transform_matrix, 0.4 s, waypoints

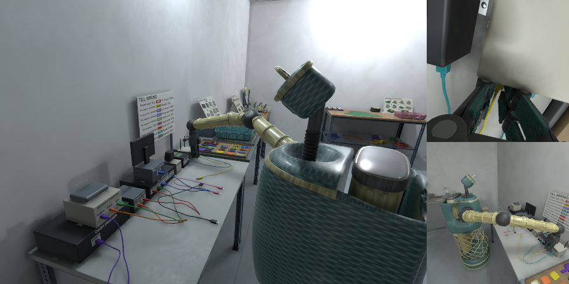R 949 -469 850, -10 -4 -99, 34 -94 0, 14. Base. Camera -106 699 1474, 57 -76 -31, -79 -61 2
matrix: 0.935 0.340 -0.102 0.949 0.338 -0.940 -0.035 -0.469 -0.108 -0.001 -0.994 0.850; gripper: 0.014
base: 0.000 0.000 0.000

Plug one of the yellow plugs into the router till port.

matrix: 0.932 0.348 -0.103 0.953 0.345 -0.938 -0.041 -0.466 -0.111 0.002 -0.994 0.852; gripper: 0.028
